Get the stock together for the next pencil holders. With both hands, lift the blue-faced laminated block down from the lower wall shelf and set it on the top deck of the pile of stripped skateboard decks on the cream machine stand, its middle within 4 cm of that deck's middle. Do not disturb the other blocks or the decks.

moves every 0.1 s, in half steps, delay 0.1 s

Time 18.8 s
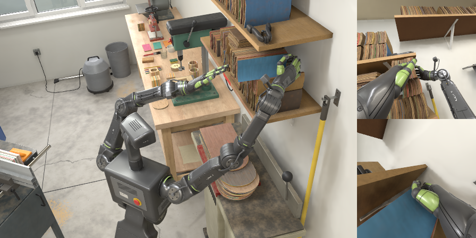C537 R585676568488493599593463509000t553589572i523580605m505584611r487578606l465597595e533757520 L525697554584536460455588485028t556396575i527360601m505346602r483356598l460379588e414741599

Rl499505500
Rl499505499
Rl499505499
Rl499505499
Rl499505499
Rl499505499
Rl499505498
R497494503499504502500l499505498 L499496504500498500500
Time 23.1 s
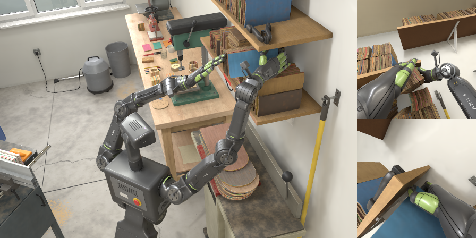C537 R572668572501495600596473498000t556578586i522593607m504589612r486584607l461623585e528752521 L526688559591528470467594488028t555396575i527359601m506347603r485355597l460379588e415740594

R460480501 Le528512491
Lm497508508r494512511e531514496
L517530493m496507507r495511510e534516499
R465482499t502497503l499500499 L521532494492508525500e539520509
R470484496t500501500 L523532493494510523500m495506507e550526521
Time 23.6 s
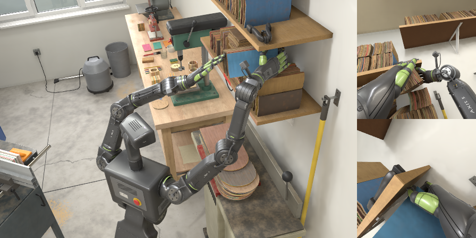C537 R572668572501496600596473498000t557577587i522593607m504589612r486584607l461623585e528752521 L525688558591527468466593484027t555396575i527359601m506348603r482355598l460379588e411737588

R475486492t498503498l499501498 L524532491494512523500m495508508r497512511
R479488487t497504497l499503496 L523532489496514524500m494507508
R482490484t496504497 L522532486496516524500m493507507
R485492482t496504496 L520534484499516523500r498512511l500498497
R487496483 L520534486501514523500m492506506
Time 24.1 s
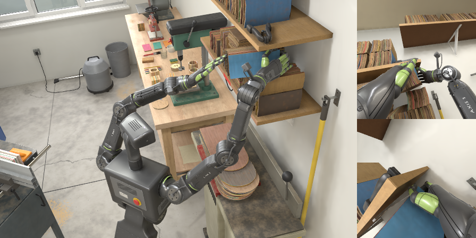C537 R574669569502496600596472497000t554581584i522592606m504589612r486584607l460623585e529753520 L526688558589527462465592484028t555396575i527359601m507348603r481355597l460379587e415739592

R491498484 L518532485499514523500
R495498490 L515530488499514521500m491506505
R499496496l500501499 L511524493m490506505r499512512
R502496501 L510518495m491505504
R506496502 L507514492498508518500m492505504
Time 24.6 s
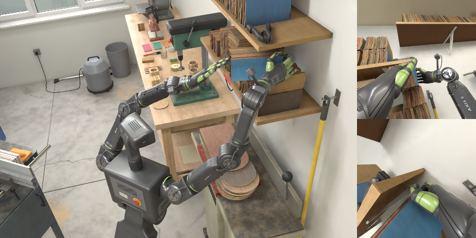C537 R577672565501496600596471498000t552584581i522589606m505586611r486580606l460624584e531755518 L528690557585529457462592487027t555396575i527359601m504348604r481356599l461379588e419742596

R506494500l500499500 L505510491r499509508
R506496500 L501506492m496503503r500509508
R506496500l500499501 L498506493m497502502r500506505
R511498499 L497508495m497501501
R513500500 L491512495m498500500r500503503
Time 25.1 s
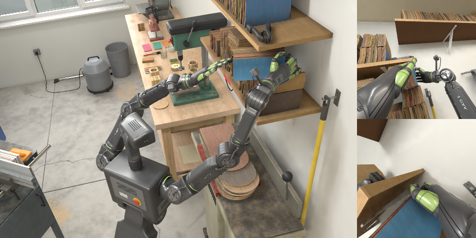C537 R581672565501496600595470498000t552584581i523584605m505584611r487578606l460624584e529753518 L528690556583533455458590487026t555396575i527359600m499351606r482362604l461379588e422744595

R513504500l500499501 L484518497m499499500r500502502
R508506501 L484514499m504498498r500500499
Lm506497497r501494494
Lm506497497r501491492
L494498500500500500500r500493494
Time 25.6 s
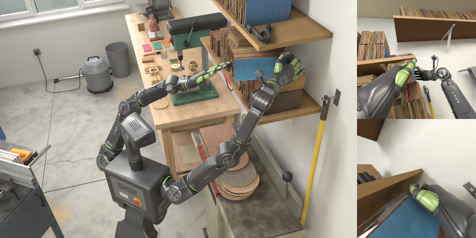C537 R585673565501496600595469498000t552584581i523580605m505584611r487578606l460623585e529753519 L526693555581536454455588488027t555396575i527359600m501349604r482363605l461379588e419742597

Lr500497496
R496498501 Lr500499498
Lr500499499
L494498500
hold
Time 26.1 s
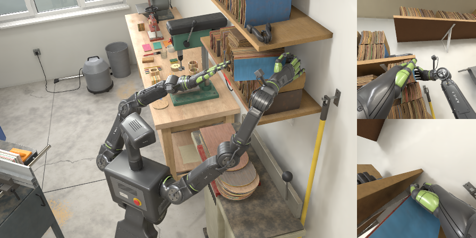C537 R585673565501496600595469498000t552584581i523580605m505584611r487578606l460623585e529753519 L526693556581536454454588488028t555396575i527359600m504346602r482355597l461379587e418742597

hold
Rt500500499 L494500500r500500499
Rt504503494
Lr500500499
Rt504503495
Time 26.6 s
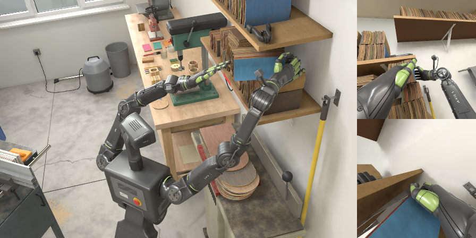C537 R585673565501496600595469498000t554585578i523580605m505584611r487578606l460623585e529753519 L526693556581536454454588488028t555396575i527359600m504346602r482355597l461379587e418742598

Rt502501497
hold
hold
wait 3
R499496504499506502500 L497504514500498500500
R499492508498510506500 L499510527500496500500
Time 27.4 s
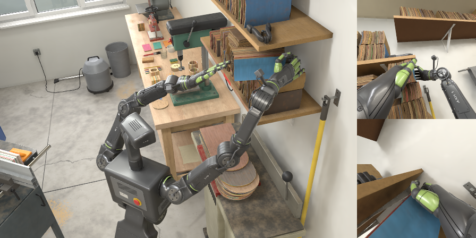C537 R585673565501496600595469498000t557587574i523580605m505584611r487578606l460623585e529753519 L526693556581536454454588488028t555396575i527359600m504346602r482355597l461379587e418742598

R494490511497512508500 L499512535500494500500l499498497
R485492512498512506500 L497512533
R481494506 L501508517
R480498502499502502500 L504502501
R480498497 L506498494
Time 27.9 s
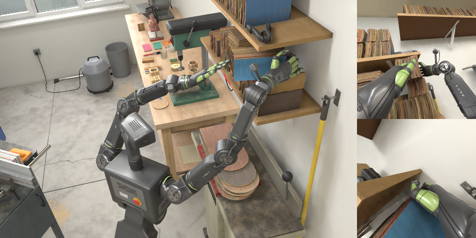C537 R584672568510498599596474489000t557587574i523580605m505584611r487578606l460623585e528752520 L527696564583536457455588486028t555396575i527359600m504346602r482355597l460379588e417743602

R477496499 L506498494e509500486
R473494504 L506500496m500501500e509500486
R468492506 L506502496m500501501r500501502e516506489
R463490509 L508504494m499501501e522512491
R461488510 L511506493r500501502e527514490
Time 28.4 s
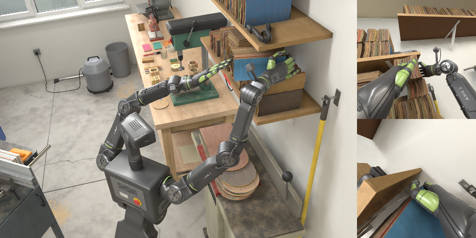C537 R580672568511498599596476489000t557587574i523587605m505584611r486579606l460623585e530753520 L529696563584534457457589486029t555396575i527359600m505345600r483355596l460379588e418742600

R456484513499498496500 L511510491m498503503e531514489
R453482516 L511512487r500502502e535518491
R451476513 L508510484e537518491
R452470511 L502506482m498507509r499504505e537518489
R445466507 L490504480m498509511e530516493
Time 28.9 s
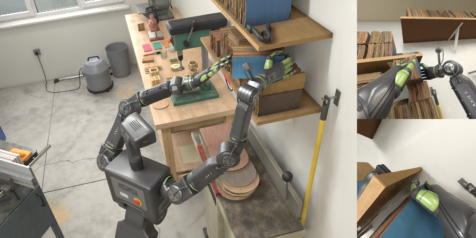C537 R578672569512498599597477488000t557587574i522593606m505589611r486583606l460623585e530753520 L531694564586529458461591483031t555396575i527359600m505341594r482350591l460379588e418742598

R439464505 L482504477m498510512r500506508
R444468504 L487508477507506517500m499511513r500508510
Lm499511513r500509510
Lm499511513r500510511
Lm499511513
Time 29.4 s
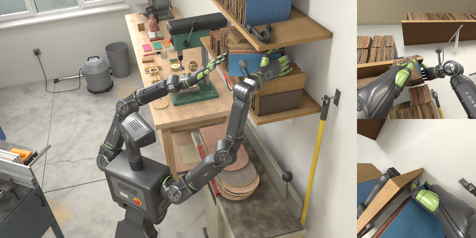C537 R574669569512498599597477488000t557587574i522593606m504589611r486583606l460623585e527751520 L527691563587528459463591483030t555396575i527359600m504343597r482352594l460379588e416741598

Lm499509511r500509509
Lm499511512r500509509
Lm499510511
Lm499510510r500509509
Lr500507508
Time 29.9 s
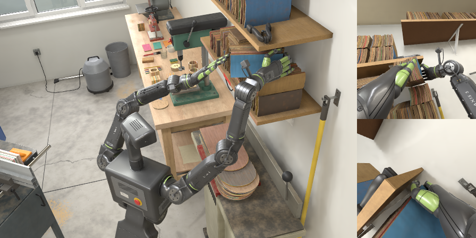C537 R576670569512499599597478488000t557587574i522593606m504589612r486584606l460623585e527751520 L528691564587529460463591484029t555396575i527359600m505346601r483356597l460379587e415741598

Lm498510510
Lr500507508
hold
R443476506500498494500 L496516475m498511510r500507507
R423476504499500496500t500500501 L479516474501512517500
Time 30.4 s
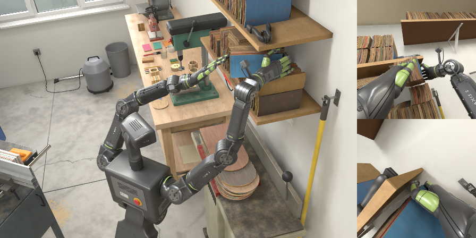C537 R576670568512499599597478488000t557587574i522593606m504589612r486585606l460623585e527751520 L528692564587529460463591484029t555396575i527359600m504346601r482356599l460379587e415741598

R403472499501500496500 L459512471501516517500m498511511
R391472497503500499500 L448508472502516518500m499511511r500506506
R383472497501502503500t499500501 L442508478503518516500m499511512r500506505
R376476498501506504500t499499501 L437512487501520515500m499512512r500505505
R368480504501508504500t498499502 L429514497501522515500
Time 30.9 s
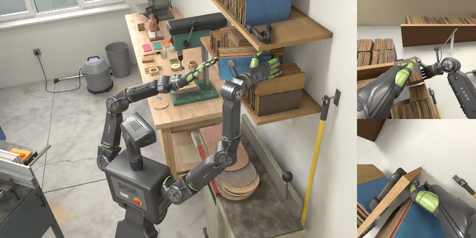C537 R563669566515499599598485485000t557587575i522593606m504591612r485588607l460623585e526750518 L514692562585530456461591486029t555396575i527359600m504346601r482356599l460378587e401737603

R362482509500508506500t498499502 L424514506506524515500m498511511
R361488512500510506500t499499502 L422514514508528515500r499504504e507550597
R360492516501510504500t499499502 L419514515506530515500m498512512e514558596
R364500528501506503500 L423520516506528515500e512558584
R373510540501502503500 L429526523508522515500m498513513r499504504e504556571
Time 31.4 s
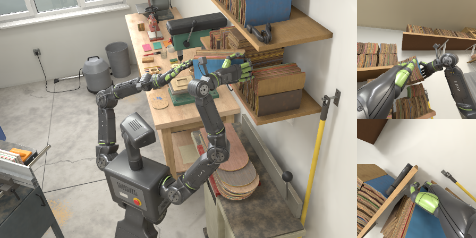C537 R538669565527500596596496473000t554585578i522591606m504591612r485591607l460623585e519744518 L490696570578529444459591491029t555396575i527359600m505345601r483356599l460378587e385744623

R387520559499498502500 L441534531
R403528575500494500500 L454542542r499504504
R426522564 L479536531m498513513r498503503
R450508536499494497500 L505520504
L519510481510510520500i500498497
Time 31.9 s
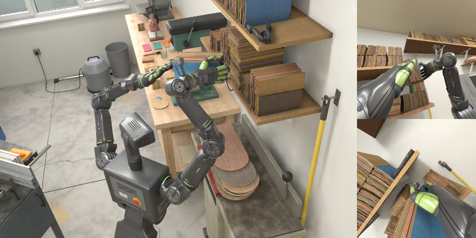C537 R519677578529500596596501471000t554585578i523589606m505591612r485591607l460623585e516743524 L471703584575527440461592492029t555396575i527359600m504346602r482356598l460378587e373758639

Lm498513513
R468490502
Lm498513512
Lr499503503
Lm498512511
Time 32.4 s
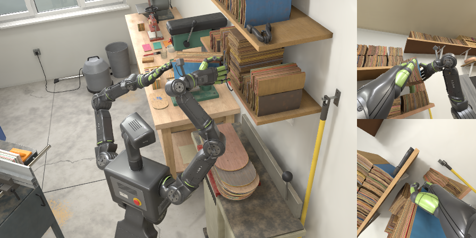C537 R519677577528500596596502472000t554585578i523590606m505591612r485591607l460623585e516743525 L471703583575527440461592492028t555396575i526359600m504346602r482356598l460378587e373758639

R464490513 Lm498513512l500498497
hold
Lm499513512r499503504
R461496516 L513520485
R451516547499494496500 L501538515512506521500r499502503
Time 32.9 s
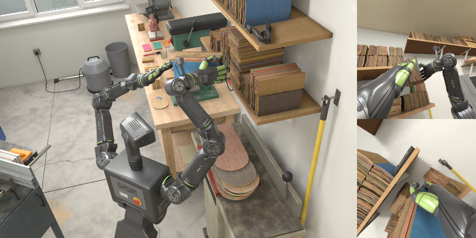C537 R519677578528500596596502472000t554585579i523590606m505591612r485591607l460623585e516743525 L471703584575526440461592492028t555396575i526359600m504346602r483356598l461378587e373758639

R444538580499492496500 L490558547l499498497
R442548597499490497500 L488568566508506520500m498513512r498502502
R446552598499490497500 L492572567508506522500r497502502e504558537
R453556590501490498500e511514535 L498574556509504522500m498513512
R457562576501488498500e513514525 L504578544510504520500m497513512
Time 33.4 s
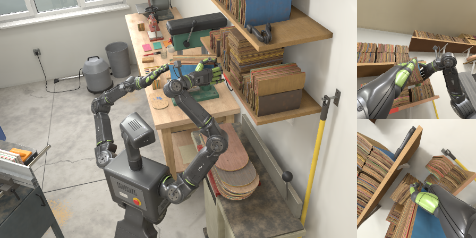C537 R514689595524500597597503476000t554585579i523589606m505591612r485591607l460623585e521747533 L466715600577527442461591490028t555396575i526359600m505347602r483356599l460378587e366772648

R463566566500488500500e516516516 L511584535510504520500r497501501
R472572558500486500500e524524517 L520590528510504520500
R481582551500484500500 L528598516509504522500
R488588542502482501500 L534606505508502522500m498513513r498501500
R489590532502480501500 L535610495508498522500r498502501
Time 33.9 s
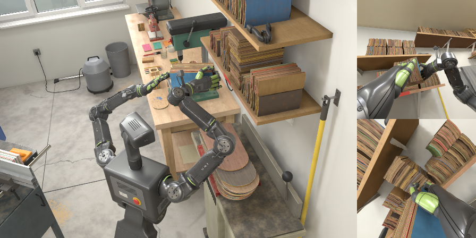C537 R513709612516500599599505484000t554585579i523589606m505591612r485591607l460623585e530755536 L464736614580527447461591488028t555396575i526359600m504347602r482356599l460378587e359790653

R486592523499478502500 L534610486508498522500m498513513r498501500
R484590518499478502500 L533608477509496522500
R484590518502476501500 L534610475507494523500r498502502
R484590518502476501500 L534610474507494523500m499513513e500450487
R485592518502476501500 L536608474508496522500m498513513e522460497
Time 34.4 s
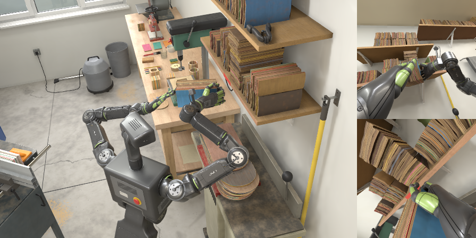C537 R517737619500500600600507500000t554585579i523588606m505591612r485591607l460623585e543773532 L469763615586527457463591483029t555396575i526359600m504346601r483355597l460378587e348791650

R489590520501476503500 L538608475505496523500r498502503e536466506
R493590521501474503500 L542608481505496523500m498515514e551474513
R495588521501474503500 L546606482505496523500
R499586521501474503500 L552602484503496522500
R506578519503474503500 L561596482503496522500m498515514
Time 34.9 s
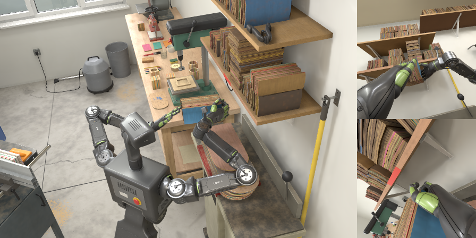C537 R522764624482499598598511517000t554585579i523588606m505591612r485592607l460623585e551793522 L475791613592528471465591478029t555396575i526359600m504346601r482355597l460378587e355787651

R513576517503474505500 L569594483503494522500
R520572515501474504500 L575592483503494522500m498516515
R523570514501474504500 L578590486501496522500
R521570511501478503500 L577588490501498522500
R515570511501480503500 L571588494501500522500e588524496
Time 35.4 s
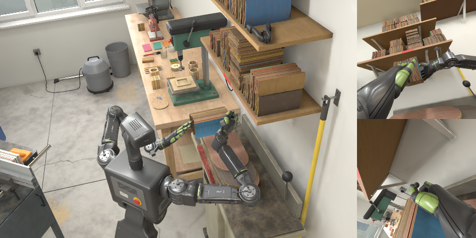C537 R534787628464498593592515535000t554585578i523587606m505591612r485592606l460623585e552808507 L489814611595529484468591472029t555396575i526359600m505346601r482355597l460378587e383796658

R504566514 L563586502502502520500m498516515e567520495
R496560513502490501500 L552580509e547522493
R487554513 L540572511m498517515e529514495
R482544511 L535560510e523506495
R476530509 L531546508
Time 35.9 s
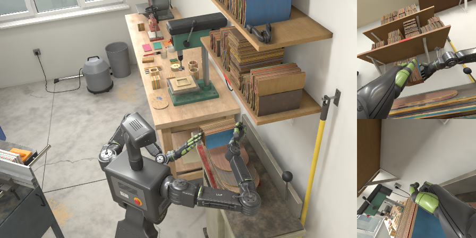C537 R545808631459498591590516541000t554585579i523587605m505591612r485593606l460623585e551814503 L501836612595529490469591471028t555396575i526359600m505346601r482355598l460378587e399811657

R472522508501492503500 L526536504
L522516503m498516515r498501501
R461490502 Lm497517515r498501500
L515502501497510520500
R461486504 Lm497517516
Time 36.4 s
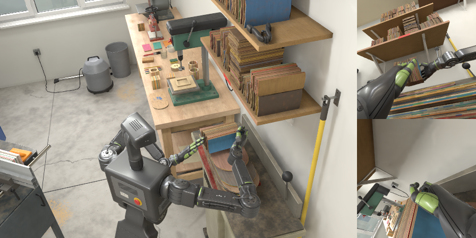C537 R548815632458498591590516541000t554585579i523587605m505591612r485593606l460623585e551818503 L503843613595529490469591472028t555396575i526359600m505346601r482355598l460378587e401817656

Lr498502502
Lr498502503
hold
Lr498502502
Lr498501501
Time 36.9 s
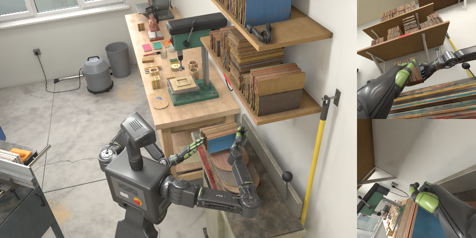C537 R548815632458499591590516541000t554585579i523587605m505591612r485593606l460623585e551818503 L503843613595529490469591471028t555396575i526359600m505346602r482356598l460378587e401817656

R461490504 L518506502
R463496504 L518512502
R465504505 L520518503
R466506506 L522520503
R467506504 L520520503m497518516
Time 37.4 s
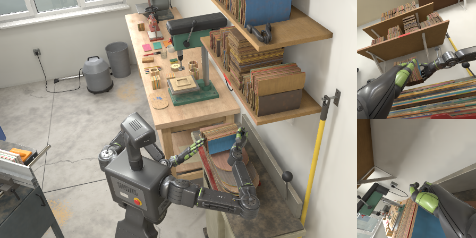C537 R548818633458499591590516541000t554585579i523587605m505591612r485593607l460623585e550821504 L504846613595529490469591471029t555396575i526359600m505346601r482355597l460378587e402819656

R463502502 L518518502e513468498
R461500504 L516516501
R461500504 L516516501r499501501
R463502502 L516516501m497518516
R463498502 L518512502
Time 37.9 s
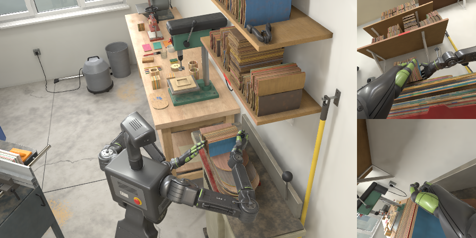C537 R549823633458499591590516542000t554585578i523587605m505591612r485593607l460623585e549827504 L504850613595529490470591471029t555396575i526359600m505346601r483355597l460378587e403821655

R463494502504494501500 Lm495519516r498501501
L516506501
Lr497502503
Lm494520518r497503503
R468490502
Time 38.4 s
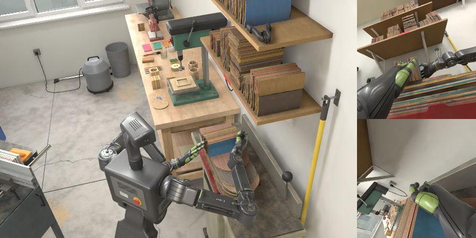C537 R548823633458498591590515542000t554585578i523587605m505591611r486593607l460623585e548830504 L504851613595529490470591472029t555396575i526359600m506345600r483353596l460378586e403822655

R474490502 L510500501m493521519r496502502
R484488503 L503494499m493522519r496504504
R494488504e501506504 L494492498m493522519r497503504
R501486503e501504504 L488490498
R512488502e501500509 L480492496l500499498
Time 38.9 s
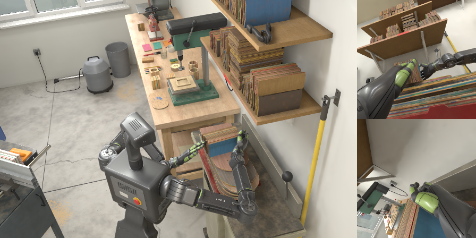C537 R550823633456498590589516544000t554585579i523583605m505587611r486588607l460623585e549830504 L502849613594531489467590472026t555396575i526359600m503351607r480357599l460378586e401820656

R522486503e502496507 L475494492m497517512r502499499e474484508
R525482496t501501499e503490499 L468490489m499509506r502498498e461500508
R523468482t502501497e503478486 L458484488m503491494r502498498e458498507
R518446466t502501497e503456473 L446464484m504483488
R513426454t501501497 L439444480m504484488r501500499
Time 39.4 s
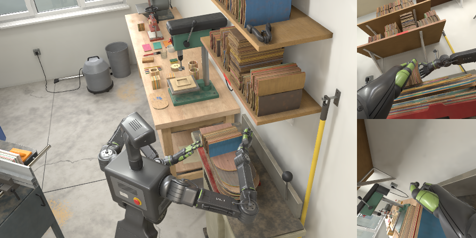C537 R556817631455497589588516545000t555586577i523580605m505584611r487578606l460623585e549828503 L494847611592537486460587472020t555396575i526359600m501363617r482355598l460379588e393818658

R506420449 L445434482m503490491
R501424452 L458434488m501494493
R499452470t501501499 L477456494m501495494
R497482491 L491484497
hold
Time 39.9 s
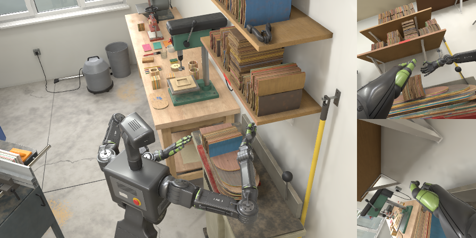C537 R557801621455497589588516545000t557587574i523580605m505584611r487578606l460623585e548815493 L483833607592537486460587472028t555396575i526359600m504347603r483355597l460379588e382809659

hold
L498498499
hold
L497496497
R499496497 L499496497
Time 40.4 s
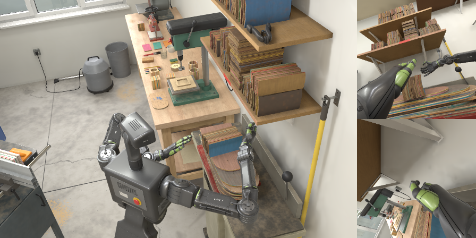C537 R557801621455497589588516545000t557588574i523580605m505584611r487578606l460623585e548815493 L483833607592537486460587472029t555396575i526359600m505346602r483355597l460379588e382809659

R498496499
hold
hold
hold
hold
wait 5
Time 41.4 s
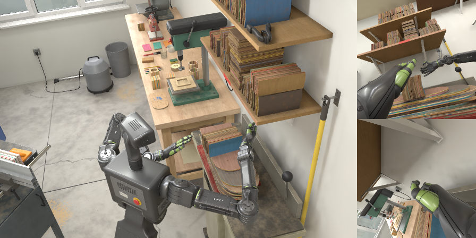C537 R558801621455497589588516545000t557588574i523580605m505584611r487578606l460623585e548814493 L484833607592537485460587472029t555396575i526359600m505346602r483355597l460379588e383809659

hold
hold
hold
hold
hold
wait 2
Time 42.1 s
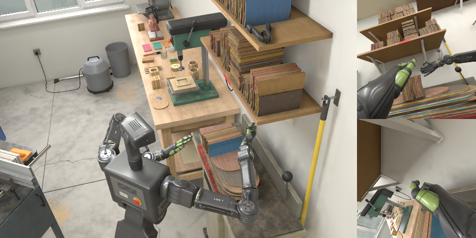C537 R558801621455497589588516545000t557587574i523580605m505584611r487578606l460623585e548814493 L484833607592537486460587472029t555396575i526359600m505346602r483355597l460379588e383809659

done
